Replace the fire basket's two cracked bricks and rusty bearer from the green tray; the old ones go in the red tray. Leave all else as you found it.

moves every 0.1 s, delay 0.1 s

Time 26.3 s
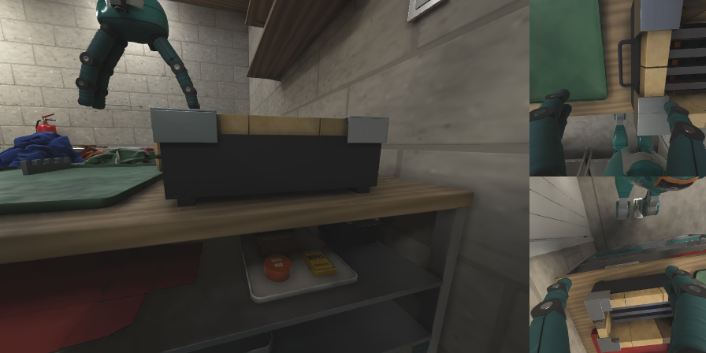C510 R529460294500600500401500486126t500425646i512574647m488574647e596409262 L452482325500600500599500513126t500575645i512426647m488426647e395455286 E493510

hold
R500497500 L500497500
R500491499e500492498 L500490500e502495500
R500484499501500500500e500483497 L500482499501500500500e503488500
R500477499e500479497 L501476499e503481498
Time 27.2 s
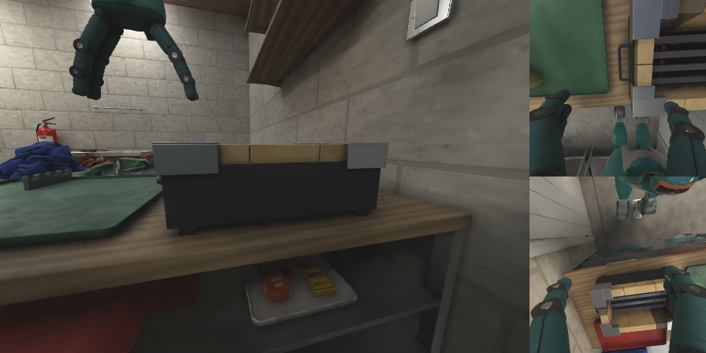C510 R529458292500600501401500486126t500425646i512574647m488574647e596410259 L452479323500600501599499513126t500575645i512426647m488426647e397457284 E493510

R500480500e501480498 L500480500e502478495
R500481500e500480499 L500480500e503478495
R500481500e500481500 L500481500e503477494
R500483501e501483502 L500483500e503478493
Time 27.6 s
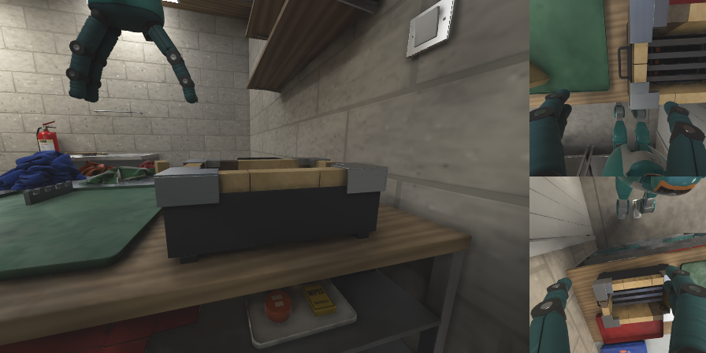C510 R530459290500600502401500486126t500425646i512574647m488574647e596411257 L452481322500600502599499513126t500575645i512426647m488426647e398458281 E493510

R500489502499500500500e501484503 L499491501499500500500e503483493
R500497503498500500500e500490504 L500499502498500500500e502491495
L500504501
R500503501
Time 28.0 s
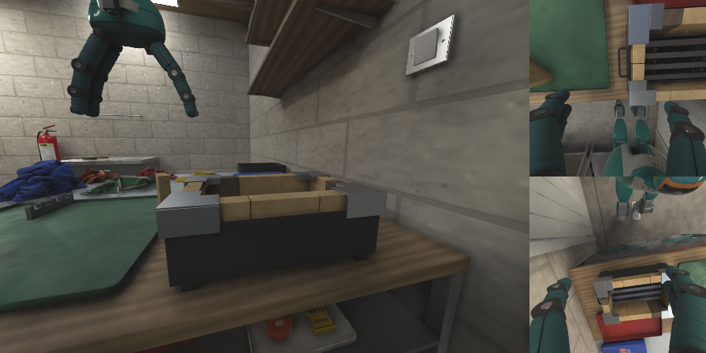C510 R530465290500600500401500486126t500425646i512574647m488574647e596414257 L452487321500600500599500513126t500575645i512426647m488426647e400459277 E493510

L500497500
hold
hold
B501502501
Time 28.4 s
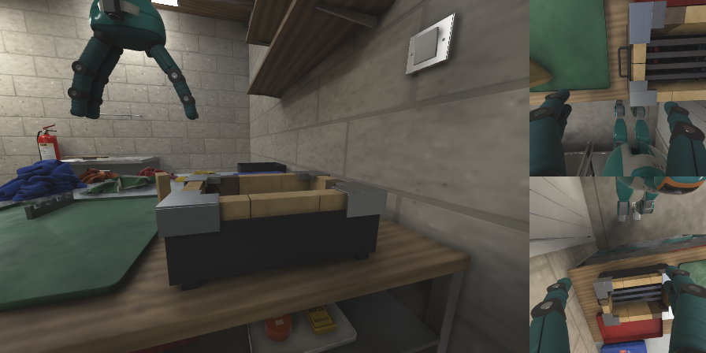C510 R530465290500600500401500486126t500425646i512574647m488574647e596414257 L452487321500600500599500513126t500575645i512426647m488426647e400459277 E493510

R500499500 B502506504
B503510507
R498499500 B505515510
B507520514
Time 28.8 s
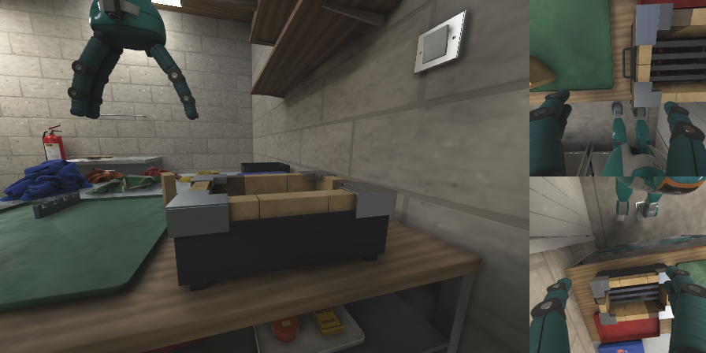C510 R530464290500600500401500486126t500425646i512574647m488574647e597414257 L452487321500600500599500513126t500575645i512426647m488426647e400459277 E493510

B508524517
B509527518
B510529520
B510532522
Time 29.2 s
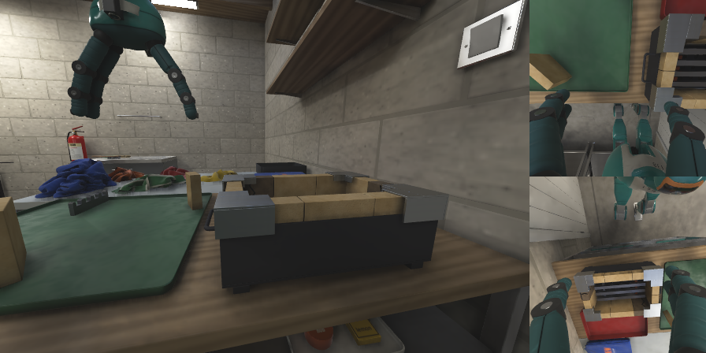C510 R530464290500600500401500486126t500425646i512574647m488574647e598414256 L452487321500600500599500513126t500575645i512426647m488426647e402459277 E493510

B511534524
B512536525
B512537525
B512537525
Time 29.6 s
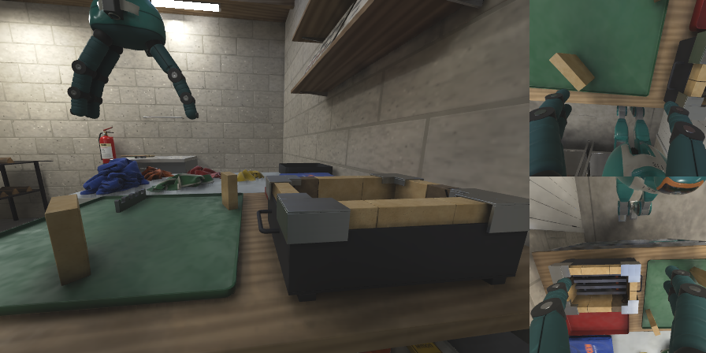C510 R530464290500600500401500486126t500425646i512574647m488574647e599413256 L452487321500600500599500513126t500575645i512426647m488426647e402459278 E493510

B511536525
B511535524
B511533523
L500500500 B511531522
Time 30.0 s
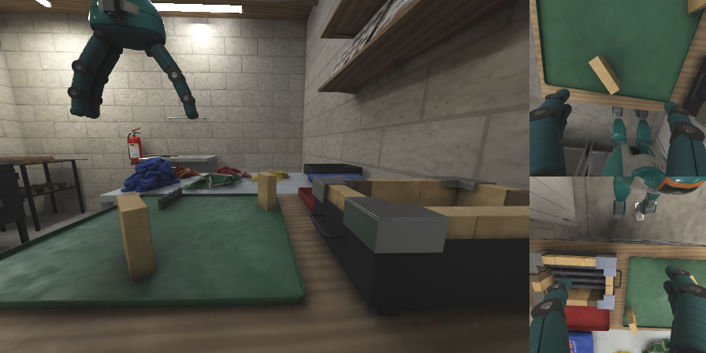C510 R530464290500600500401500486126t500425646i512574647m488574647e599413256 L452487321500600500599500513126t500575645i512426647m488426647e402459278 E493510

B509529520
B508526518
B507521515
B506517512
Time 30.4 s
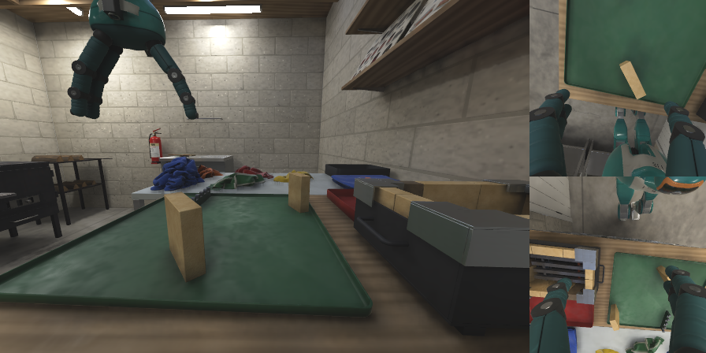C510 R530464290500600500401500486126t500425646i512574647m488574647e598413256 L452487321501600500599499513126t500575645i512426647m488426647e402459277 E493510

B505513509
B503509506
hold
hold
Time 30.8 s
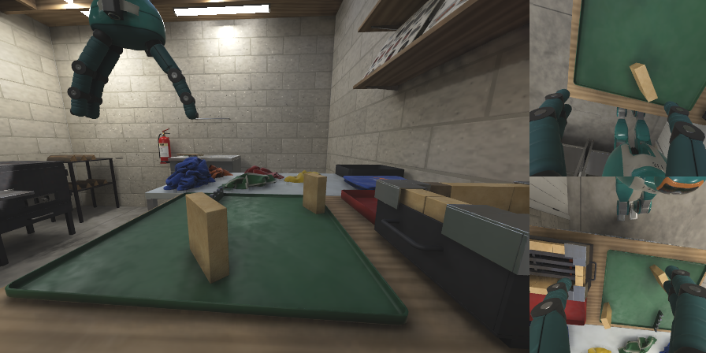C510 R530464290500600500401500486126t500425646i512574647m488574647e597413257 L452487321501600500599499513126t500575645i512426647m488426647e400459277 E493510

hold
hold
hold
hold
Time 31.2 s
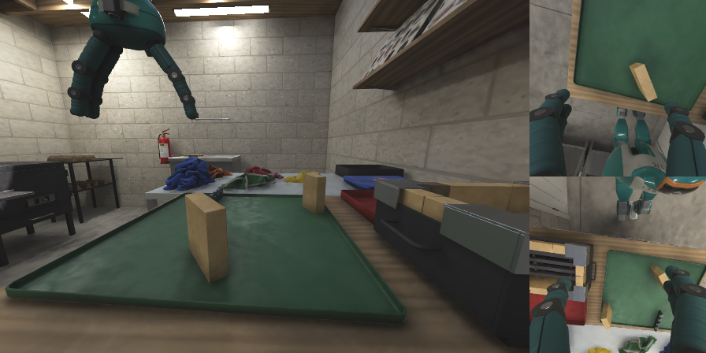C510 R530464290500600500401500486126t500425646i512574647m488574647e596413257 L452487321500600500599500513126t500575645i512426647m488426647e399459277 E493510

hold
hold
L493495492e490494492
L484491482e480486483
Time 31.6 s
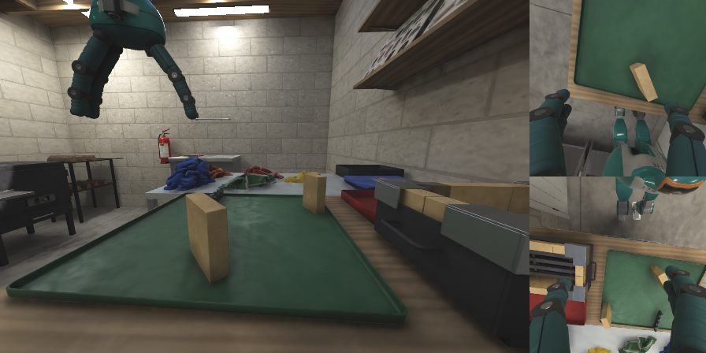C510 R530464290500600500401500486126t500425646i512574647m488574647e596413257 L452486320500600500599500513126t500575645i512426647m488426647e399459277 E493510

L476487473e472478473
L472485467e468471463
L469486464e467471456
Re500500500 L468489463e470476454
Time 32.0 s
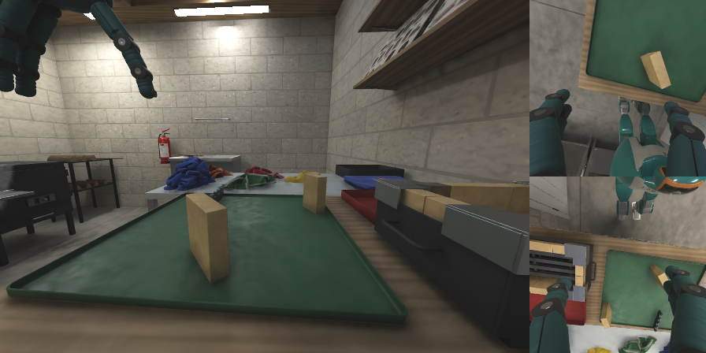C510 R530464290500600500401500486126t500425646i512574647m488574647e596414257 L441481308500600501599500513126t500575645i512426647m488426647e388450265 E493510

L467492462e473486455
L467494462e476495457
L467496462
L467499462
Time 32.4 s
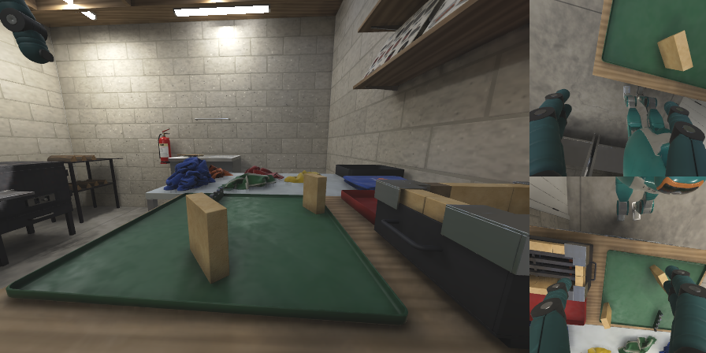C510 R530464290500600500401500486126t500425646i512574647m488574647e596413257 L426477291500600501599500513126t500575645i512426647m488426647e376443245 E493510

L468499463499500500500
L468500463
L468500463
L471500466
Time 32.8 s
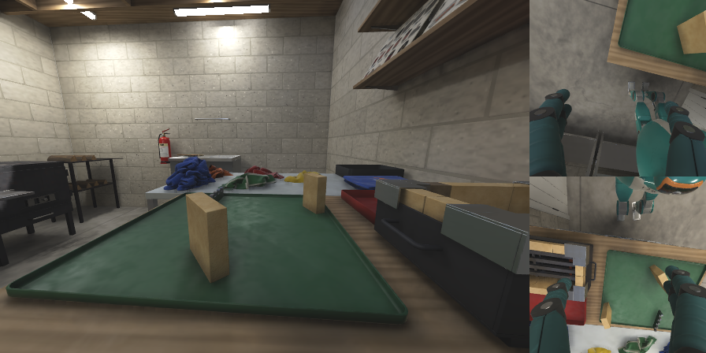C510 R530464290500600500401500486126t500425646i512574647m488574647e596414257 L412477274500600501599499513126t500575645i512426647m488426647e368444222 E493510

L478500475
L486500485
L494500493
hold
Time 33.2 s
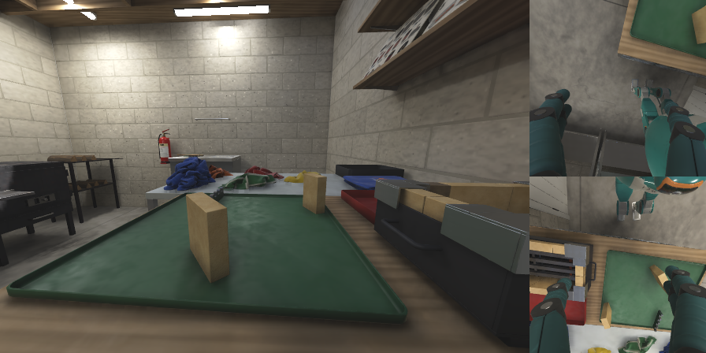C510 R530464290500600500401500486126t500425646i512574647m488574647e596414257 L403477264500600501599499513126t500575645i512426647m488426647e366445205 E493510

hold
hold
hold
R501499501
R504499502501501500500
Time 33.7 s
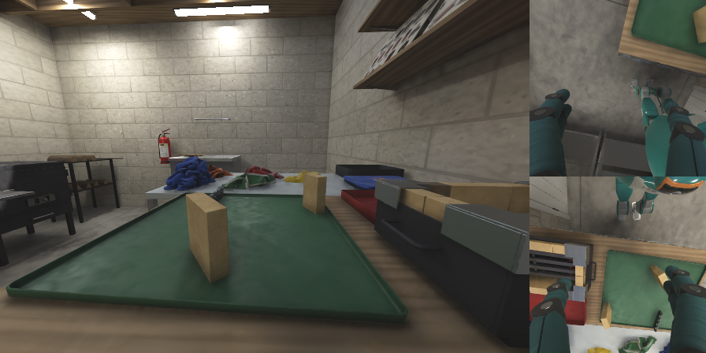C510 R530464290500600500401500486126t500425646i512574647m488574647e596414257 L403477264500600500599500513126t500575645i512426647m488426647e367445204 E493510

R506498502502502500500
R508496503502503500500e504498493
R511495504502504500500e505497491
R513494504503504500500e508498490
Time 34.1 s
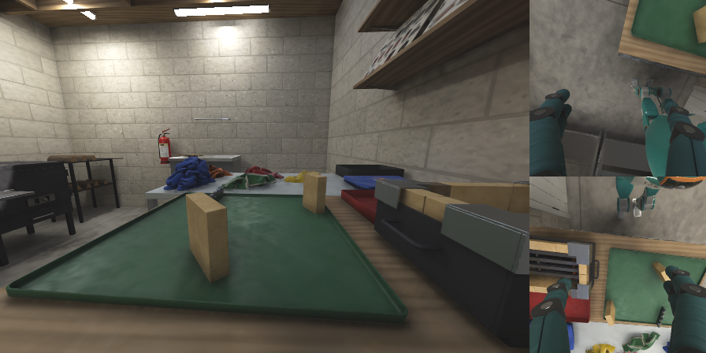C510 R533463291500600503401500490126t500425646i512574647m488574647e598413255 L403477264500600500599500513126t500575645i512426647m488426647e366445204 E493510

R516494505503504500500e509500489
R519493506503505501500e510500487 L500500500
R520492506503506501500e512501486
R522491505504507501500e513501485
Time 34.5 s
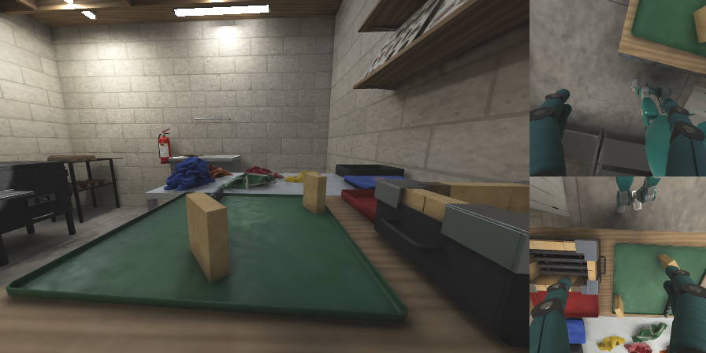C510 R540460294499600507400499497126t500425646i512574647m488574647e602413251 L403477264500600500599500513126t500575645i512426647m488426647e367445204 E493510

R524493505504507501500e515503485
R525493504504507502500e516505485
R526493504503507503500e516506485
R528494504503508503500e517508485
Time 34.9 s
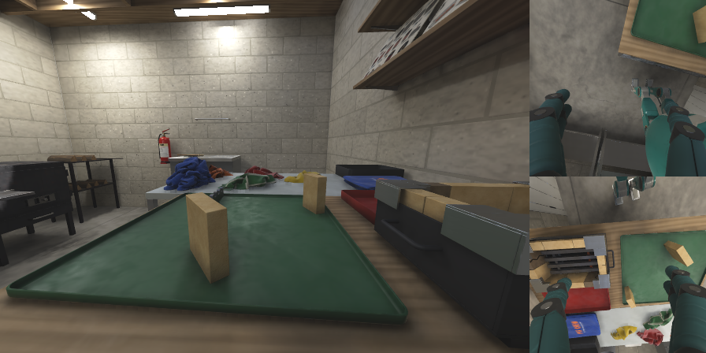C510 R551457296497599513400496507126t500425646i512574647m488574647e609415244 L403477264500600500599500513126t500575645i512426647m488426647e367445204 E493510

R528495503503508503500e517510485
R528498503502507504500e518512486
R527499503502506505500e518514488
R526501502502506505500e518515489
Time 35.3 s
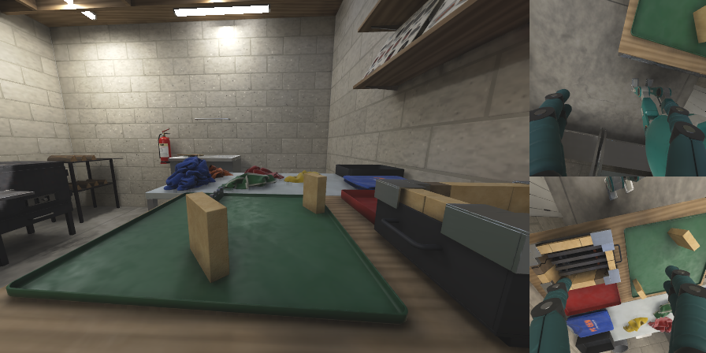C510 R563455298492598518402489518126t500425646i512574647m488574647e617419238 L403477264500600500599500513126t500575645i512426647m488426647e367445204 E493510

R523504502501505505500e517517492
R521506502500504506500e517518495
R518509503499503506500e515519498
R515510504499502506500e514519500
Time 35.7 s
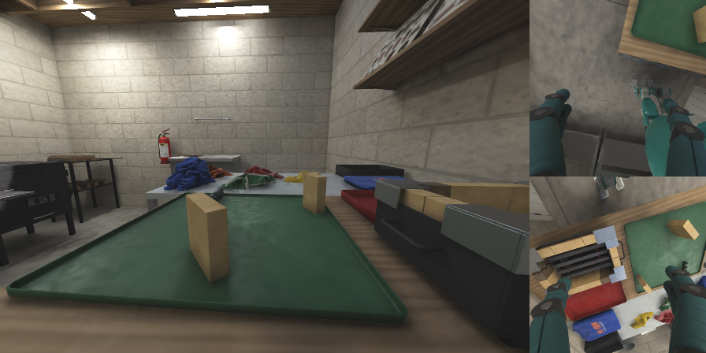C510 R573457299484597519405479525126t500425646i512574647m488574647e625428234 L403477264500600500599500513126t500575645i512426647m488426647e367445204 E493510

R512513504498501505500e513520504
R508513505498500505500
R504515505497499505500e509520510
R499515506497497504500e507518512
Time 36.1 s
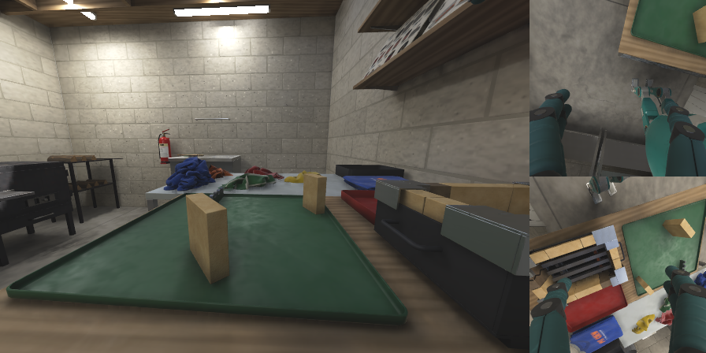C510 R577462301475595517408471526126t500425646i512574647m488574647e631437236 L403477264500600500599500513126t500575645i512426647m488426647e366445204 E493510

R495515506497496503500e505517515
R492514506497495503500e504516517
R490514506497494502500e501515519
R487512506498494500500e499510520
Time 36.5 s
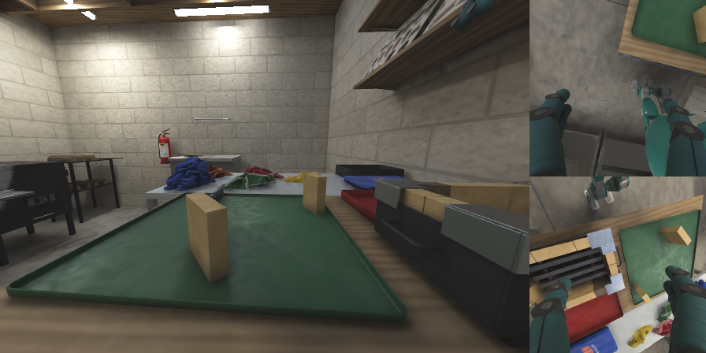C510 R574469303469595510408468521126t500425646i512574647m488574647e633444242 L403477264500600500599500513126t500575645i512426647m488426647e366445204 E493510

R484511505498494500500e497507520
R483510505498493499500e495504520
R483510504498493498500e493504522
R483507503498493497500e492501521
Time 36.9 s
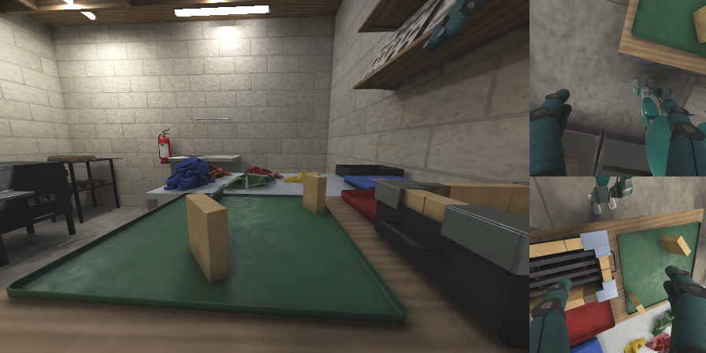C510 R568474306470595504406470513126t500425646i512574647m488574647e632448252 L403477264500600500599500513126t500575645i512426647m488426647e366445204 E493510

R483506502498493496500e491497519
R483505502499493495500e490493517
R485505501500493495500e489491515
R486503501500494495500e489490513
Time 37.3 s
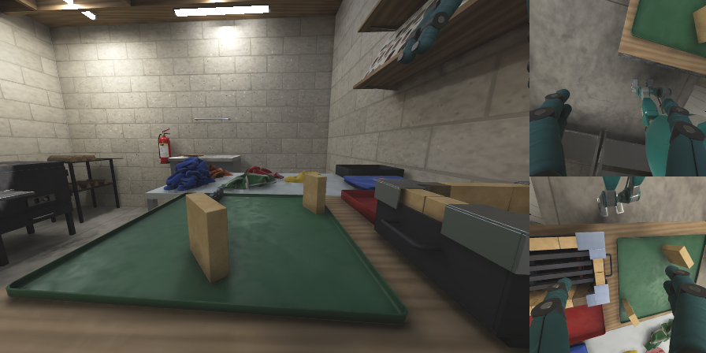C510 R560476306476597499403476503126t500425646i512574647m488574647e628447260 L403477264500600500599500513126t500575645i512426647m488426647e367445204 E493510

R487503500500495494500e489491513
R489502500500495494500e490491511
R491501500501495494500e490490509
R492500500501496494500e490488507
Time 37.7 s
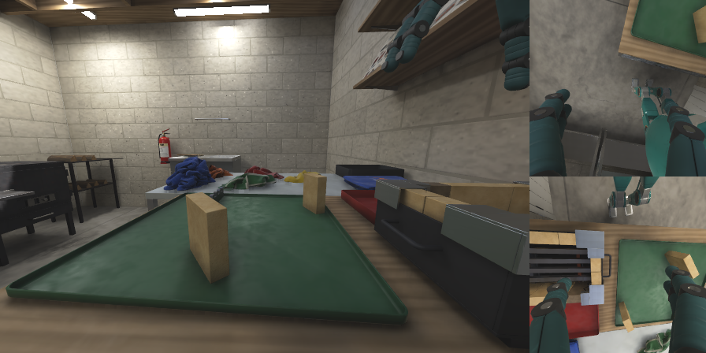C510 R555478306485599497401485495126t500425646i512574647m488574647e623442266 L403477264500600500599500513126t500575645i512426647m488426647e367445204 E493510

R493500499501497495500e491490506
R494499499501497495500e492490504
R496500500501497495500e492491504
R497499500501498496500e493492503
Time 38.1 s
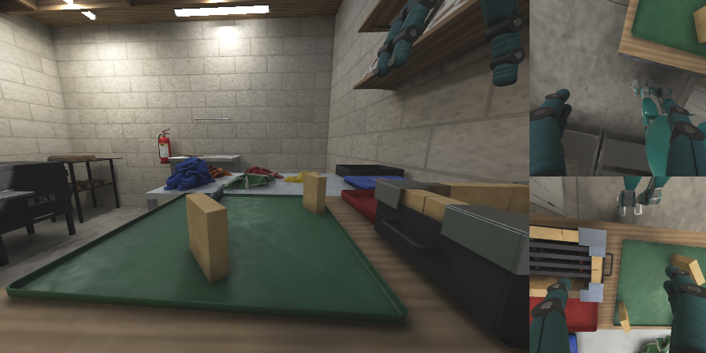C510 R553477306494600498401494490126t500425646i512574647m488574647e619437269 L403477264500600500599500513126t500575645i512426647m488426647e366445204 E493510

R498499499501498497500
R498500499501499497500
R498499500501499498500e496495501
R499500501500499499500e497494499
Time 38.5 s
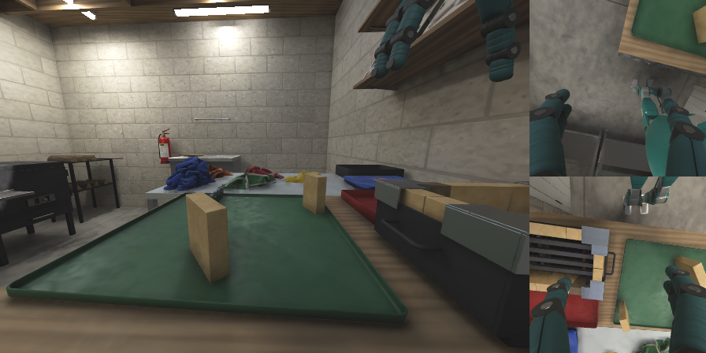C510 R552477306499600500401499487126t500425646i512574647m488574647e616435270 L403477264500600500599500513126t500575645i512426647m488426647e366445204 E493510

R500500500500500499500e498497500
hold
hold
E499500
E486501
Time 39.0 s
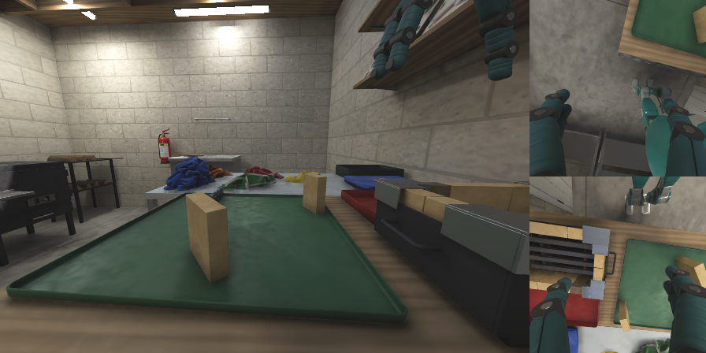C510 R552477306500600500401500487126t500425646i512574647m488574647e615433270 L403477264500600500599500513126t500575645i512426647m488426647e366445204 E493510

E462503
E439504
E431505
E445504
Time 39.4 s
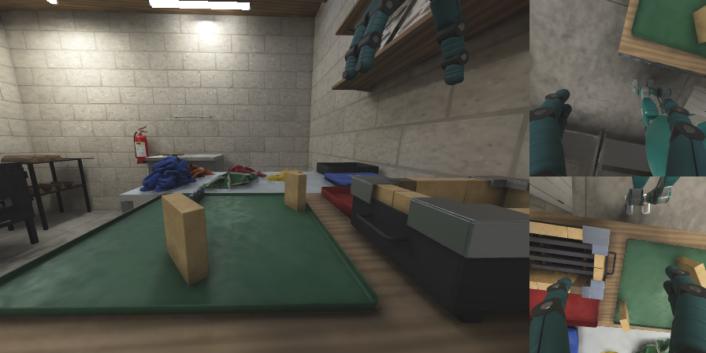C511 R541477312500600500403500474126t500425646i512574647m488574647e609433285 L399477251500600500597500525126t500575645i512426647m488426647e371445187 E485511

hold
hold
hold
hold
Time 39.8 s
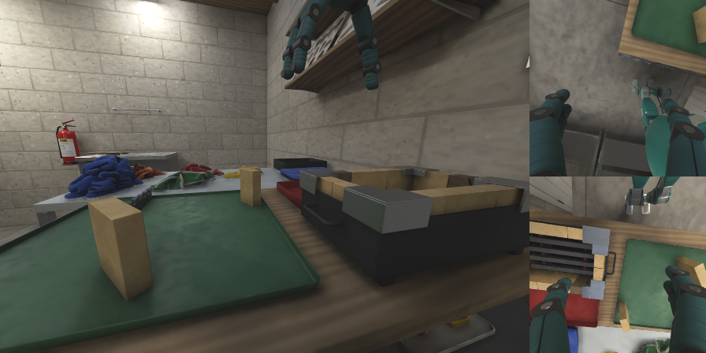C512 R524477318500600500410500457126t500425646i512574647m488574647e596433304 L397477232500600500590500543126t500575645i512426647m488426647e380445164 E475512

hold
hold
R500500502t500501500i500499500m500499500
R502501510500501500500t500509500i500491500m500491500
R505502521500502500500t500512500i500488500m500488500
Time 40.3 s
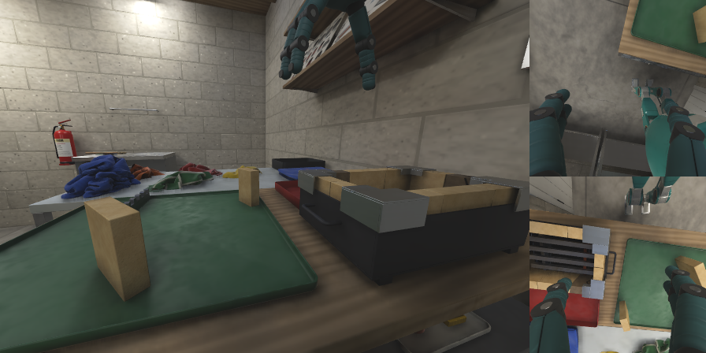C512 R524477319500600500410500456126t500426646i512573647m488573647e596433304 L396477232500600500590500543126t500575645i512426647m488426647e381445163 E474512

R509507536500504500500t500511500i500489500m500489500
R511514548500506500500t500508499i500490499m500490499
R511526550500507500500t500506500i500489500m500489500
R510538544500507500500t500506500i500489500m500489500
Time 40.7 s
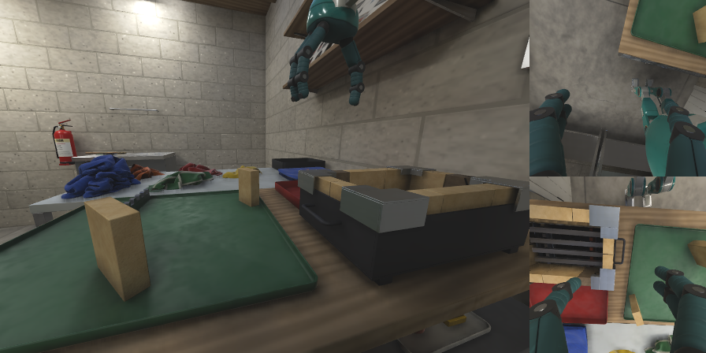C512 R528481336500600499407499463100t500440646i512557647m488557647e595436306 L396477232500600500590500543126t500575645i512426647m488426647e380445163 E474512

R508547532501507500500t500506500i500488500m500488500
R505549519501506500500t500507500i500490500m500490500e499512506
R502538509501504500500t500508500i500496500m500496500
R500524503501502500500t500509500i500497500m500497500
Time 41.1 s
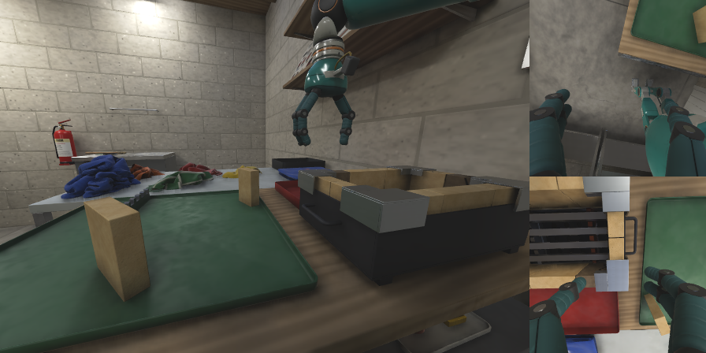C512 R531501349500600499404500472079t500448646i512544647m488544647e594442310 L396477232500600500590500543126t500575645i512426647m488426647e380445163 E474512

R500511500t500505500i500500499m500500499
Rt500505500i500492499m500492499
R500500500t500500499i500499500m500499500
Rt500503500
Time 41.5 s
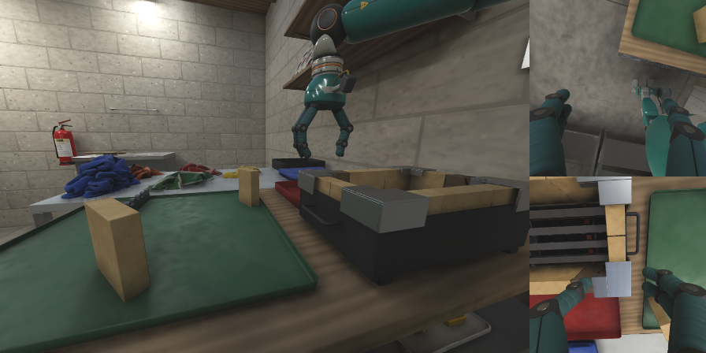C512 R531505349500600500404500473068t500455646i512540646m488540646e594444310 L396477232500600500590500543126t500575645i512426647m488426647e381445163 E474512

R500501500t500502500
R500508501i500501500m500501500
R500517501
R500524501
R500527501
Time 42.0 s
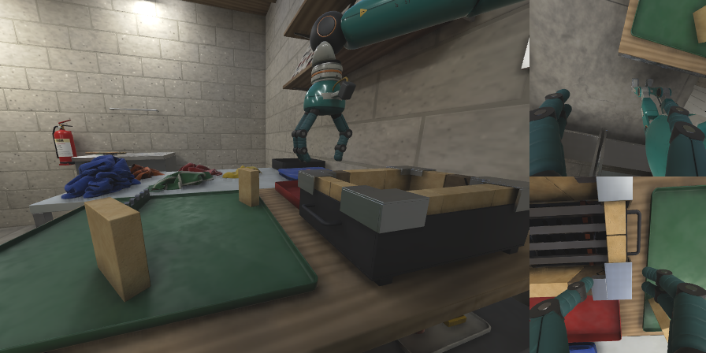C512 R531509350500600500404500473068t500457646i512542647m488542647e594445311 L396477232500600500590500543126t500575645i512426647m488426647e381445163 E474512

R500522500
R500514500
R500507500
hold
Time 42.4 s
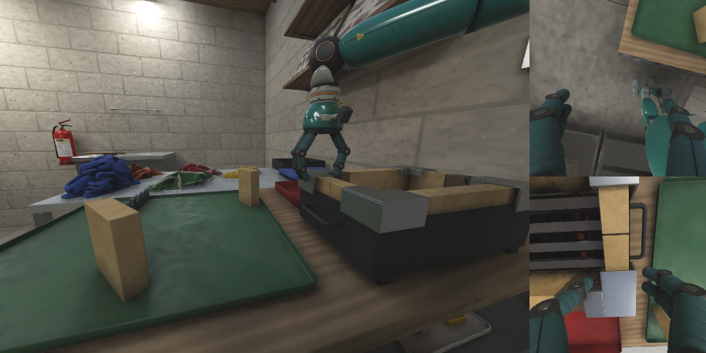C512 R531518350500600500404500473068t500457646i512542647m488542647e594448312 L396477232500600500590500543126t500575645i512426647m488426647e381445163 E474512

hold
Rt500504500i500496500m500496500
Rt500505500i500495500m500495500
Rt500505500i500495500m500495500
Rt500505500i500495500m500495500
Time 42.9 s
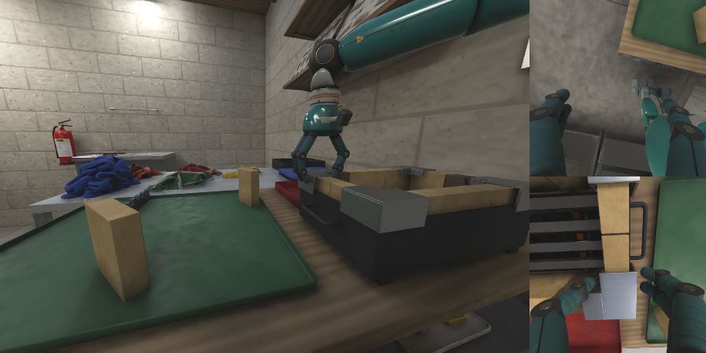C512 R531519350500600500404500473061t500461646i512538647m488538647e594448312 L396477232500600500590500543126t500575645i512426647m488426647e381445163 E474512

Rt500505500i500495500m500495500
Rt500505500i500495500m500495500
Rt500505500i500495500m500495500
Rt500505500i500495500m500495500
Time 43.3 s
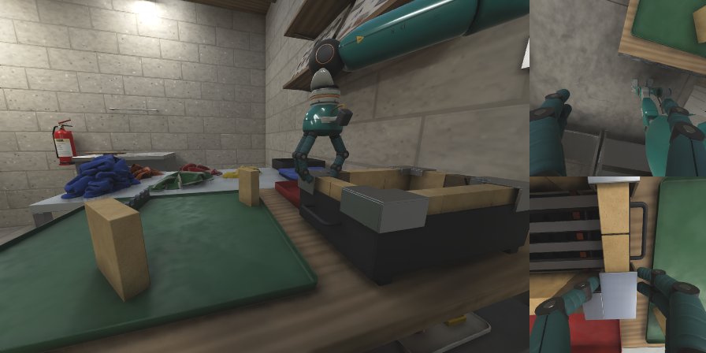C512 R531519350500600500404500473050t500466646i512533647m488533647e594448312 L396477232500600500590500543126t500575645i512426647m488426647e381445163 E474512

Rt500505500i500501500m500495500
Rt500507498i500495499m500495499
Rt500520493i500484496m500485496
Rt500532487i500474492m500474492
Rt500535485i500471491m500471491
Rt500535484i500471490m500471490
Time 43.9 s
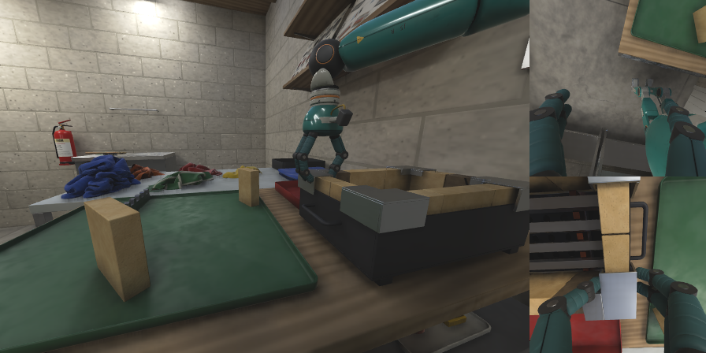C512 R531519350500600500404500473042t500471645i512530646m488530646e594448312 L396477232500600500590500543126t500575645i512426647m488426647e381445163 E474512

Rm500471490
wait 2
R500494500
R500487500
R500478500
